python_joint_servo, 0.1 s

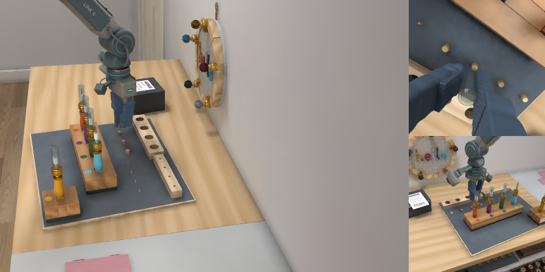R joints -33 51 89 0 39 1, 546 336 88, 0 0 -100, -52 85 0, 16. Torso joints 249. Base. Camera 625 -999 822, 11 86 -51, 99 -10 4
arm.servo_j([-0.577, 0.887, 1.559, 0.002, 0.687, 0.025])
arm.gripper.move(0.016)
torso.move(0.249)
base.move(0.000, 0.000, 0.000)

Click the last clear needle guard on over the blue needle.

arm.servo_j([-0.534, 0.793, 1.621, 0.002, 0.724, -0.017])
arm.gripper.move(0.000)
